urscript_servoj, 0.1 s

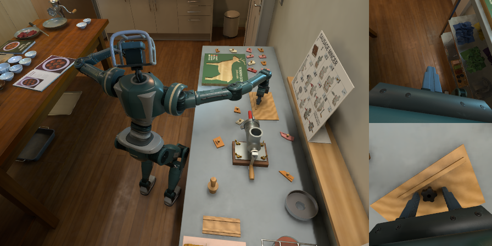R joints 93 59 -105 40 -79 84 -112, 499 -603 25, -1 0 -100, 100 4 -1, 56. L joints 91 82 -67 136 -95 86 47, 389 291 180, 49 -7 -87, -13 -99 0, 0. Torso joints 308. Base. Camera -806 -709 1118, 60 33 -73, 43 -90 -5
servoj([1.6179, 1.0240, -1.8341, 0.6941, -1.3855, 1.4592, -1.9535]) # right
rq_move(124) # right
servoj([1.5827, 1.4281, -1.1725, 2.3706, -1.6520, 1.4939, 0.8134]) # left
rq_move(255) # left
set_torso([0.308])
set_base([0.000, 0.000, 0.0000])

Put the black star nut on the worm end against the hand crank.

servoj([1.6111, 1.0269, -1.8334, 0.6963, -1.3836, 1.4519, -1.9459]) # right
set_base([0.000, 0.000, -0.0004])
